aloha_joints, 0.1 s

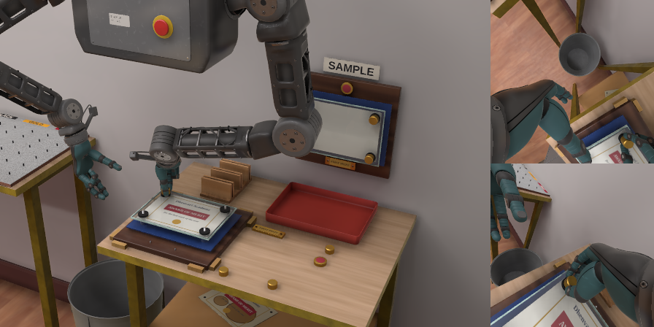R joints 9 14 -97 94 -29 -68 80, 147 99 72, 0 0 -100, 90 45 0, 14, tips 13 33 124, 24 61 125, 5 62 125, -10 43 56. L joints -58 44 -7 115 50 -42 97, 88 240 94, -1 -87 -50, 0 -50 87, 96, tips 15 12 123, 24 -106 124, 6 -106 125, -10 -41 66. Torso joints 611. Base. Camera -1231 -764 1025, 80 36 -47, 42 -91 1
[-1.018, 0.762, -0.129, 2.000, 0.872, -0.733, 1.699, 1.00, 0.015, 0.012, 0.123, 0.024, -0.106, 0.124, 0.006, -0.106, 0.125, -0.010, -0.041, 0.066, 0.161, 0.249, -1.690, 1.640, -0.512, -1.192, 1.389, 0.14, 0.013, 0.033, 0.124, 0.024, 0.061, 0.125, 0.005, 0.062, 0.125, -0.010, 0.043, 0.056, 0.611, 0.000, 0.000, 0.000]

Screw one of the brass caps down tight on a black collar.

[-1.017, 0.762, -0.129, 2.000, 0.873, -0.734, 1.699, 1.00, 0.015, 0.012, 0.123, 0.024, -0.106, 0.125, 0.006, -0.106, 0.125, -0.010, -0.040, 0.065, 0.135, 0.231, -1.669, 1.624, -0.531, -1.235, 1.424, 0.00, 0.021, 0.067, 0.108, 0.021, 0.045, 0.119, 0.005, 0.046, 0.117, -0.010, 0.043, 0.056, 0.611, 0.000, 0.000, 0.000]
